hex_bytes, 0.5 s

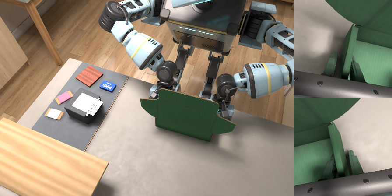R 19 916 540, -14 91 -38, -94 1 35, 28. L 236 917 464, -13 91 -38, -95 0 32, 28. Base. Camera 941, -4 83 56, 100 5 0

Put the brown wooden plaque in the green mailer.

97C9A93A67F77E382767F9CB7AD3BB7C570494DBF6800800800
